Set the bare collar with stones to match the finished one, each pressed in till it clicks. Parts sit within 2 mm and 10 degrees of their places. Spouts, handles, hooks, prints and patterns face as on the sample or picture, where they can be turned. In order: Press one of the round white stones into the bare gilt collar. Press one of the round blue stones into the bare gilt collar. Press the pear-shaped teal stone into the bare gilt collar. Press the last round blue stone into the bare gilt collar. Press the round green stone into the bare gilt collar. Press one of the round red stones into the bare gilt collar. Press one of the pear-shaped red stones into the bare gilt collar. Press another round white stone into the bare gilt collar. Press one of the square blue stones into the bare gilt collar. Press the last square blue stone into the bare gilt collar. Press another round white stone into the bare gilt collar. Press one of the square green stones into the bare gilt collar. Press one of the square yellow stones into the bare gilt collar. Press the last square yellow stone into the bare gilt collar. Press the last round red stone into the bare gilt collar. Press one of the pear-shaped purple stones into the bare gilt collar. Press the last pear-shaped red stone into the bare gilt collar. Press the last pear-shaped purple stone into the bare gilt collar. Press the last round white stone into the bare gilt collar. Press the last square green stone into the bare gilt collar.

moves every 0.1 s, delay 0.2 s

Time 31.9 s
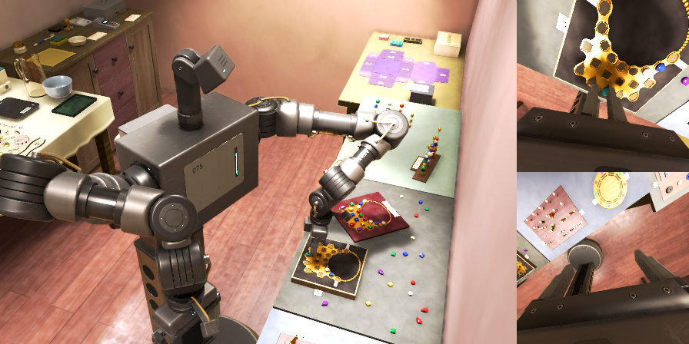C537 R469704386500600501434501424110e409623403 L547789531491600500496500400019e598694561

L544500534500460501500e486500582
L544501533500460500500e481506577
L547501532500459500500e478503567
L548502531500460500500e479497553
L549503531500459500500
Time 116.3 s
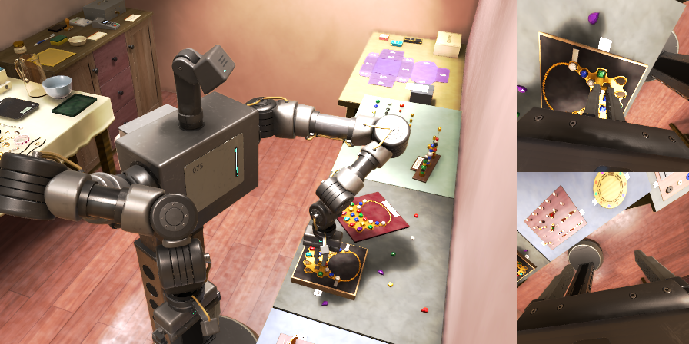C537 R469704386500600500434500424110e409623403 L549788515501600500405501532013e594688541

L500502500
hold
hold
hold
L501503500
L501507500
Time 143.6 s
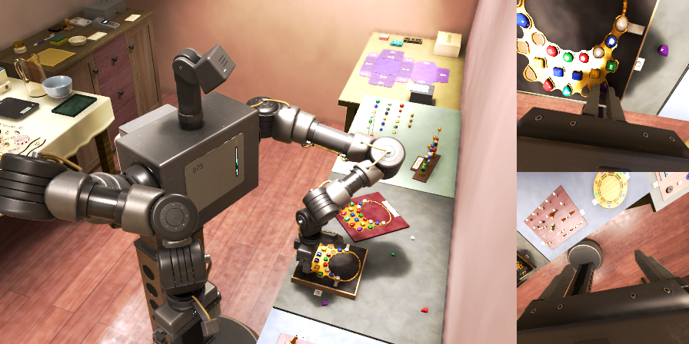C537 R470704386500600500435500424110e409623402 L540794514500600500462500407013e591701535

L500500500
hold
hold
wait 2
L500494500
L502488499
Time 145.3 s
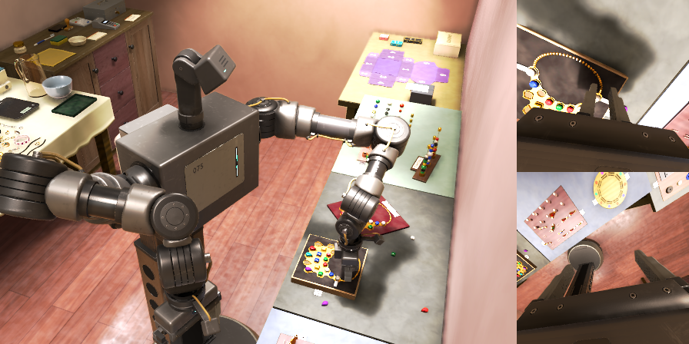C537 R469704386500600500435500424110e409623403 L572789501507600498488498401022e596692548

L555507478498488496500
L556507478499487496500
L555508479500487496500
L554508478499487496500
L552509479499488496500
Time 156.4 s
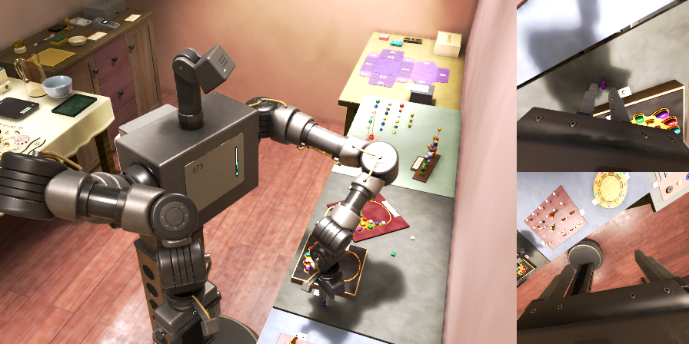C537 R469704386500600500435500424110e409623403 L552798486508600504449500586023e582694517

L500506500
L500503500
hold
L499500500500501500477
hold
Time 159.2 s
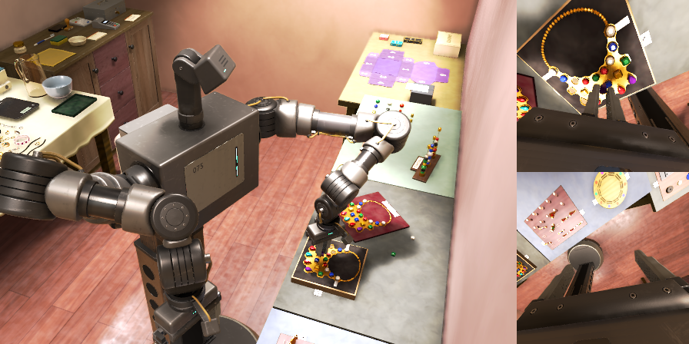C537 R470704386500600500435500424110e409623403 L551786525496600507412500452013e596689551

L499504534501461500500
L500508526501469500500
L500510517500477500500
L500510508500487500500
L500507502e500503504
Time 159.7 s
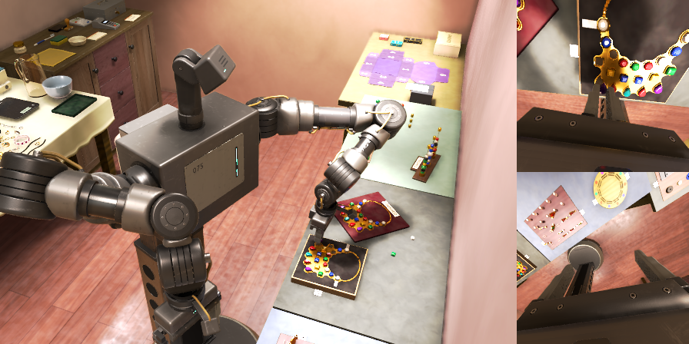C537 R469704387500600500435500424110e409623403 L551788541492600504458500409013e598692572

L500504500
hold
hold
hold
L500503500
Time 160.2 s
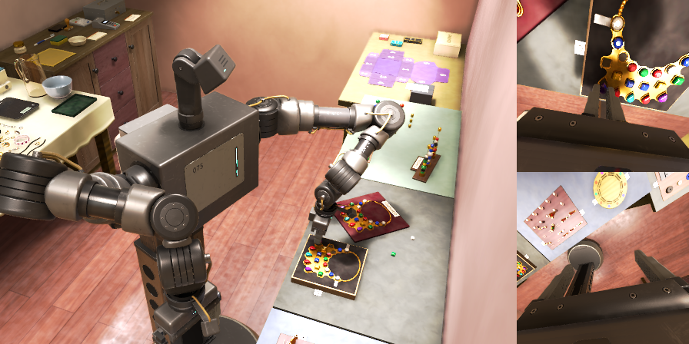C537 R469704386500600500434500424110e409623403 L551791542492600503465500406013e598694576

L500507500500501500500
L500508499
L501507499
L500507500
L500507500
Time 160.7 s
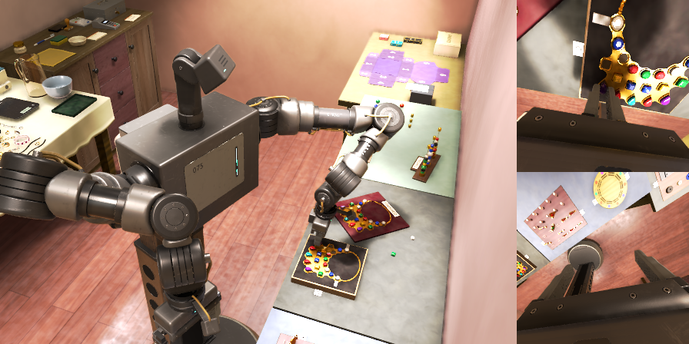C537 R469704386500600500435500424110e409623403 L551793542492600503464500407013e598696576

L499508500
L500509500
hold
hold
hold
L500504500
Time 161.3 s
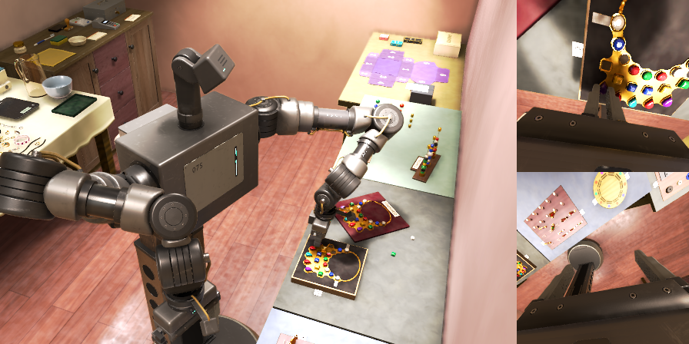C537 R469704386500600500435500424110e409623403 L551794542492600503464500407013e597697576

L500501500
L500500500
L500500500500500500510
L500500500500500500503
hold
hold
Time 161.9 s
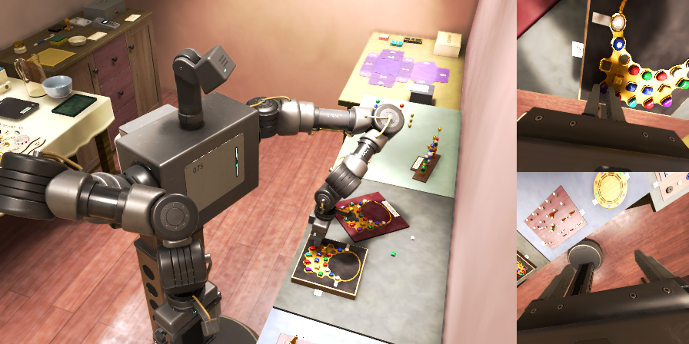C537 R470704386500600500435500424110e409623403 L551794542492600503464500407013e598697576

hold
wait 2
L499493500
L501488500500499500500
L511487501500495500500
L523491503500489499505
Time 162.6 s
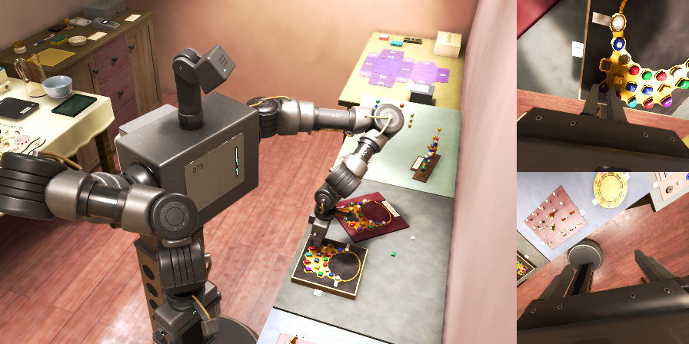C537 R469704386500600500434500424110e409623403 L551793542492600503464500407016e598697576

L537496506499481499500
L547499507499475499500
L553502508500472498500e493491539
L554503508500470498500e492493530
L553505507500470498500
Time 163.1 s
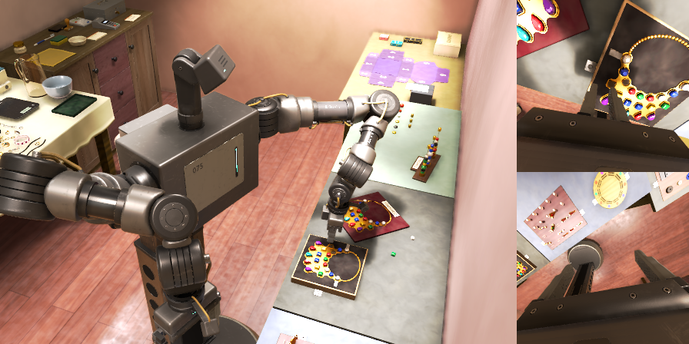C537 R469704386500600500435500424110e409623403 L564789544492600501486500401021e596691590

L554505507500470498500
L555505508501470498500
L555506509501470498500
L554506508501470498500
L554506508501470498500
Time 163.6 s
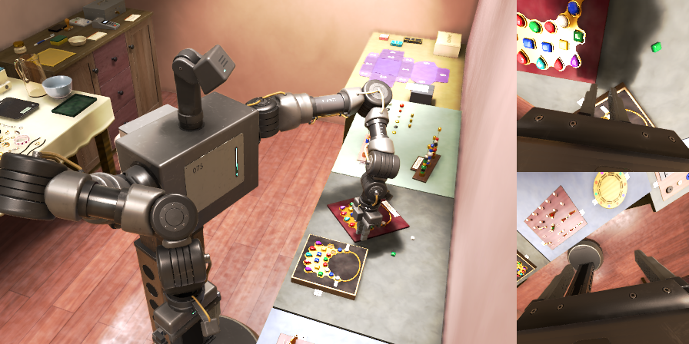C537 R469704386500600500435500424110e409623403 L591792548495600498537500407021e593690601

L553506507501471498500e504501489
L553507508502471498500
L552507508502471498500
L548508507501472499500
L539507506501477499500
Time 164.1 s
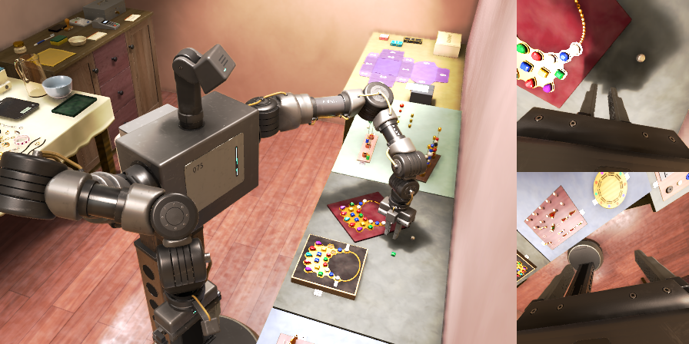C537 R469704386500600500435500424110e409622403 L617795553498600498578500437021e594691598

L529506505501484499500
L516504503501491499500
L506501501
hold
hold
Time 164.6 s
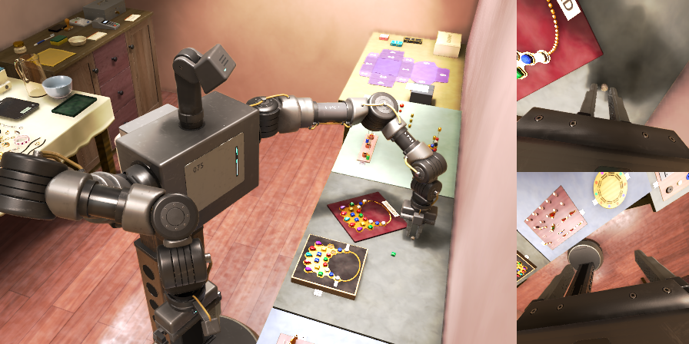C537 R470704386500600500435500424110e409623403 L635798556499600500595500468021e596695590

hold
L500505500
L500510499500501500500
L500509499
L501504500
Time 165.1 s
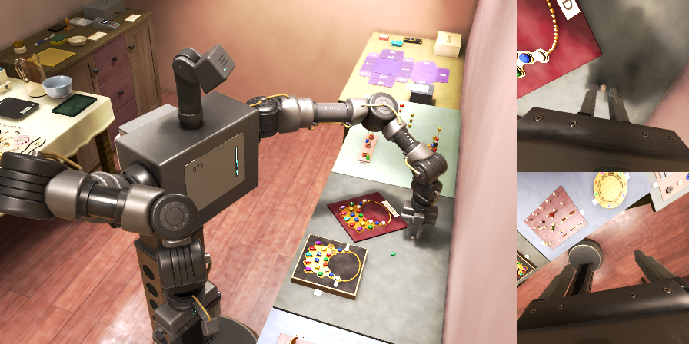C537 R469704386500600500435500424110e409623403 L635798556500600500595500468021e596695590

L500501500
hold
L499500500500500500479
L500500500
hold
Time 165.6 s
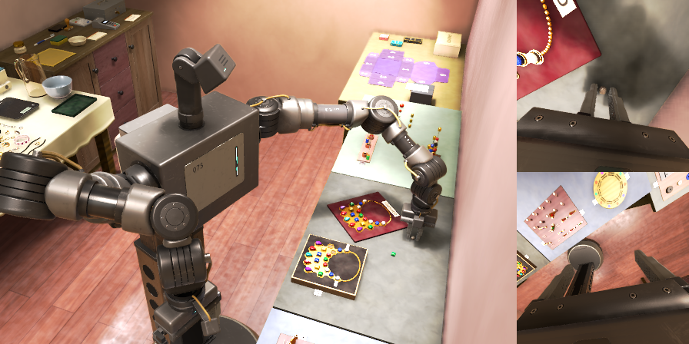C537 R469704386500600500435500424110e409623403 L635801556500600500595500468021e596697588

hold
hold
hold
L500492500
L498485500
L490482497500503499500
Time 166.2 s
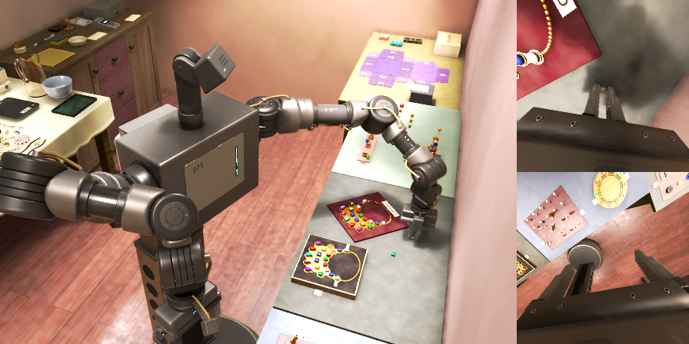C537 R469704386500600500435500424110e409623403 L635801556500600500595500468013e596697588

L478484494500507500500
L464487489500512500500
L454488486500515500500e498490514
L448491484500517500500e498490510
L446491484500517501500
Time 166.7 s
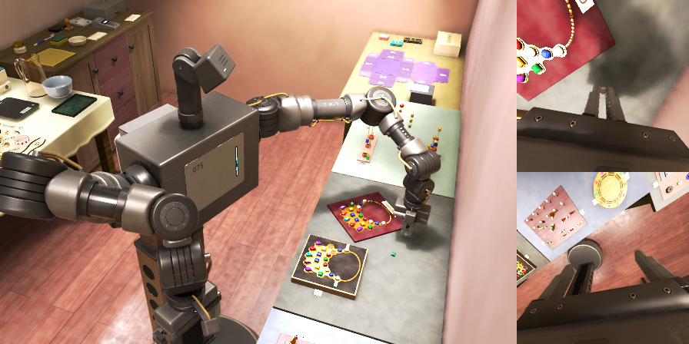C537 R469704386500600500435500424110e409623403 L625793553501600500590499457013e595692594

L445492484500517501500
L447494484500516501500
L446495483500517501500
L446495484500517501500
L445496484500517501500e506498478
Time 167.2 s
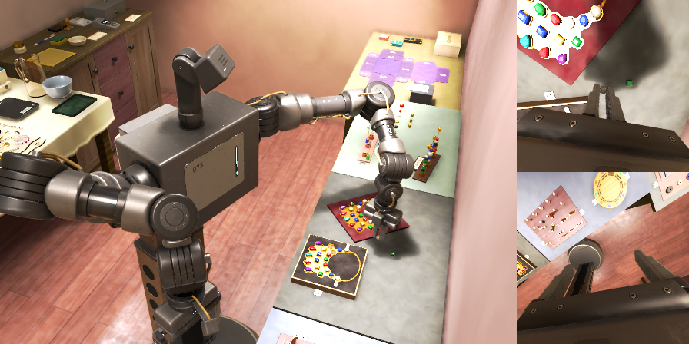C537 R469704386500600500434500424110e409622402 L599789544501600500574499433013e594689597

L446497484500516501500
L448498484500516500500
L452499485500516500500
L461503488500514501500
L472506491500511501500
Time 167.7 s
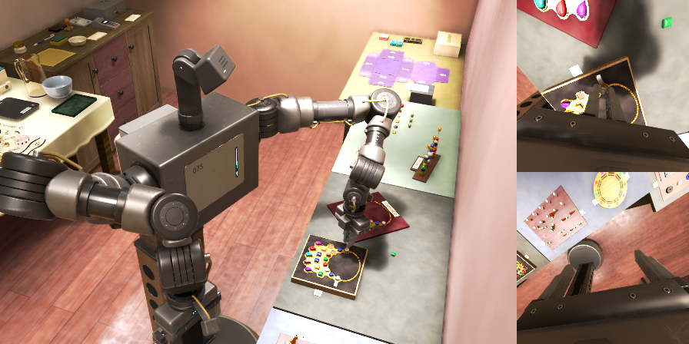C537 R469704386500600500435500424110e409623403 L573788536501600500553499415013e597689586

L485507495
L494507499500502500500
hold
hold
L500500500
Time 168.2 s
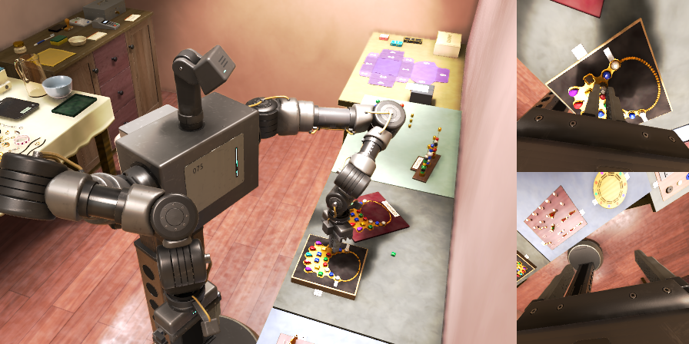C537 R469704386500600500435500424110e409623403 L563790533500600500541500409013e598693574

hold
hold
L500504500
L500508500
L500509500
L500508500
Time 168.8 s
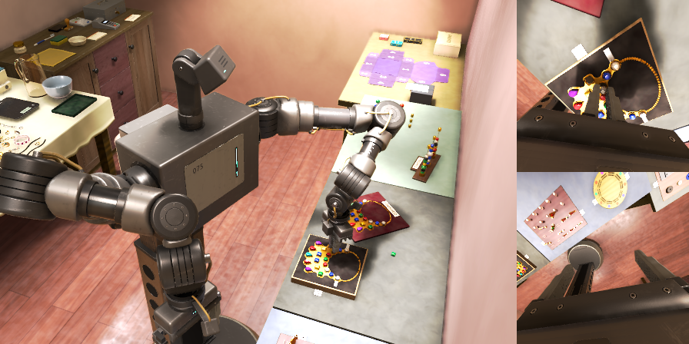C537 R469704386500600500435500424110e409623403 L563791533500600500541500409013e598694574

L500507500
L500507500
L500508500
L500509500
L500510500
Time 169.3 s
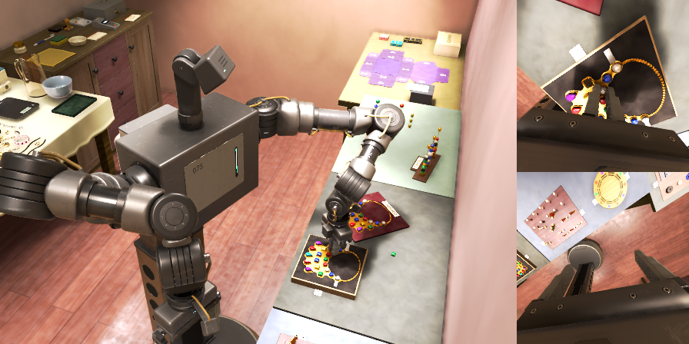C537 R469704386500600500435500424110e409623403 L563794533500600500541500409013e598696574

hold
hold
L500504500
L500501500
L500500500
L500500500500500500510
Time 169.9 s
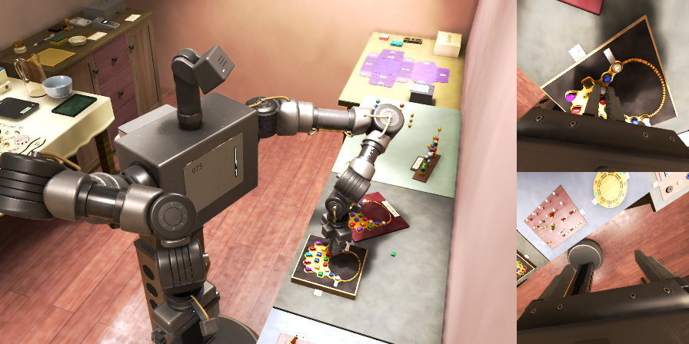C537 R469704386500600500435500424110e409623403 L563794533500600500541500409013e598697574

L500500500500500500503
hold
hold
hold
hold
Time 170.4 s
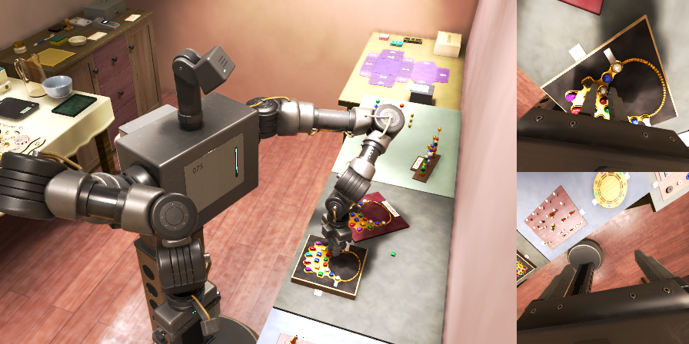C537 R469704386500600500434500424110e409623403 L563794533500600500541500409015e598697574

hold
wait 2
L500493500
L501487500e501487500
L509484501500496500500
L520487502500492500506
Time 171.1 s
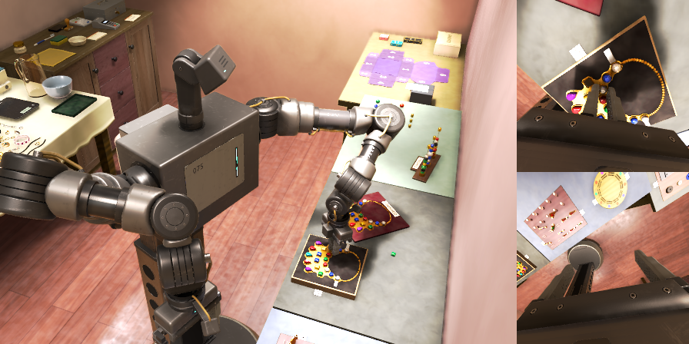C537 R470704386500600500435500424110e409623403 L563793533500600500541500409016e598696574

L536492503500487500500
L548498504500484500500
L555503505500482500500
L557506505500481500500
L556509505500481500500
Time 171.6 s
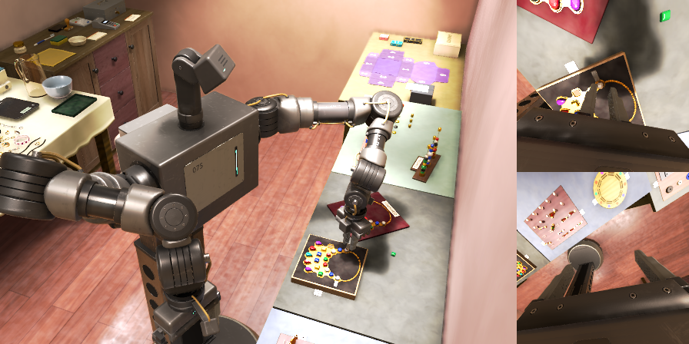C537 R469704386500600500435500424110e409623403 L578788534500600500558500418022e597690583

L554511505500482499500
L552512504500482499500e500503499
L549514504500482499500e501503493
L539515503500484499500e501507492
L526514503500488500500e501510493
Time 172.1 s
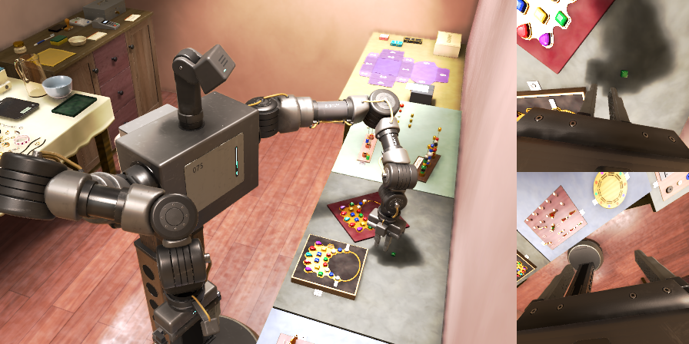C537 R469704386500600500434500424110e409623403 L605793537500600500581500441022e596691588

L513509501e500505496
Le500502498
L500500500500500499500
hold
hold
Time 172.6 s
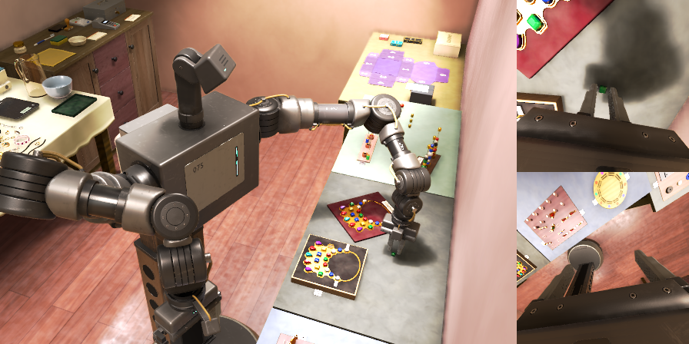C537 R470704386500600500435500424110e409622403 L615798538499600500588500452022e597694585

L500502498
L499504496
L499506496
L499506497
L499505499
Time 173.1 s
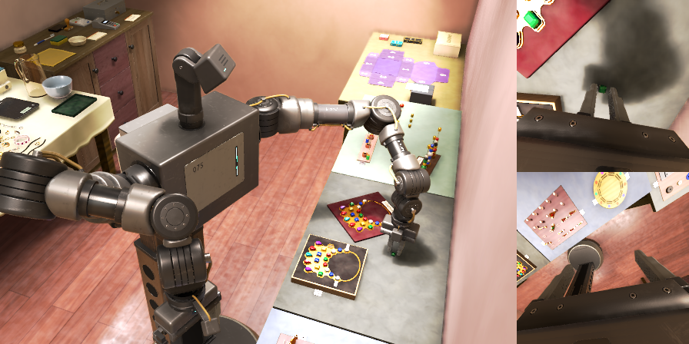C537 R470704386500600500435500424110e409623403 L615799537500600500588500452022e597695584

L499503500
hold
hold
L500500500500500500479
hold
hold
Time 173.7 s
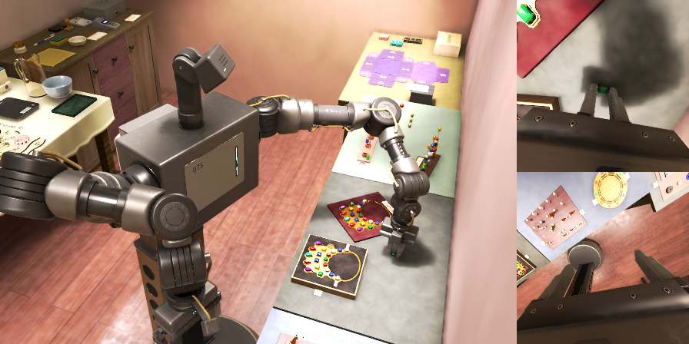C537 R470704386500600500435500424110e409622403 L614801536500600500588500452022e597696583

hold
hold
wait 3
L500492500
L498485500
L490480501500499500500
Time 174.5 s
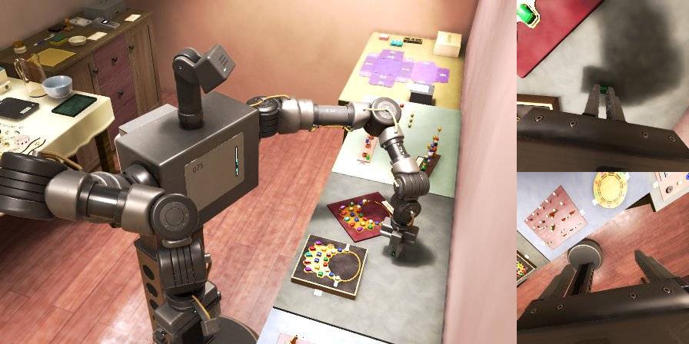C537 R469704386500600500435500424110e409622403 L614801536500600500588500452013e597696583

L479481502500498500500
L465483503500497500500
L453485504500497500500
L447487503500497500500e499493507
L444489503500496501500
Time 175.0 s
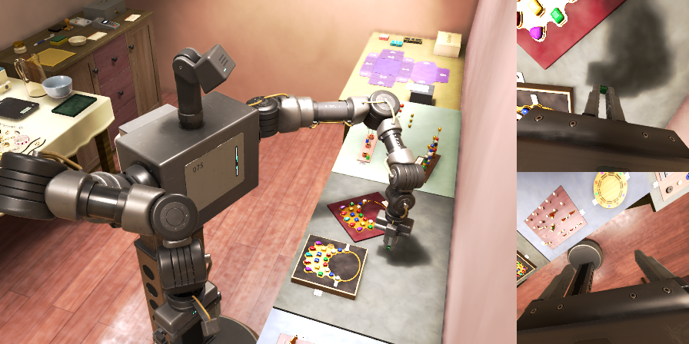C537 R470704386500600500435500424110e409622403 L607793537500600500589499455013e596692588

L443492504501496501500
L444494504501496501500
L446497503500496501500
L449499503500497501500
L458504503500497501500
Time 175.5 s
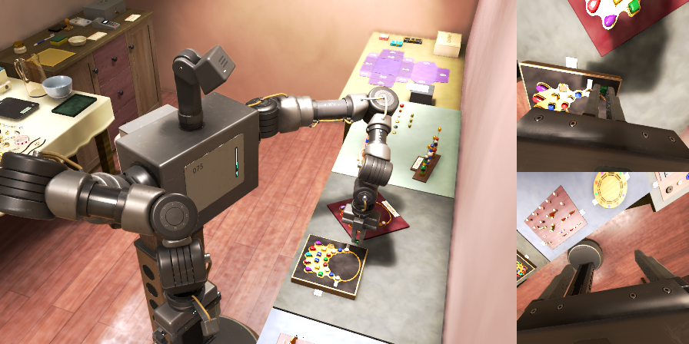C537 R469704386500600500434500424110e409623403 L580788538501600500592499460013e596691589

L470507503
L484508501500498500500
L495507500
hold
L500502501
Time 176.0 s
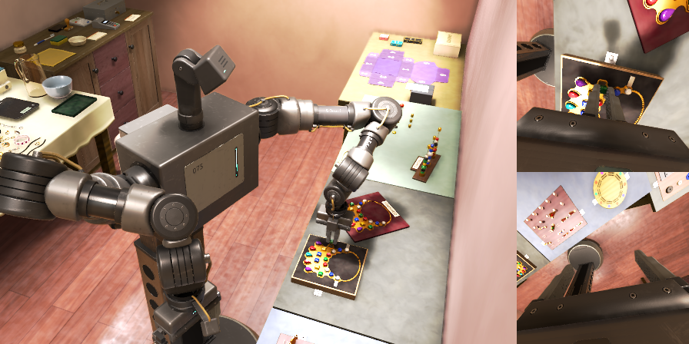C537 R469704386500600500435500424110e409623403 L561789539500600500594500465013e597695581

hold
hold
hold
L500504499
L500507499500501500500
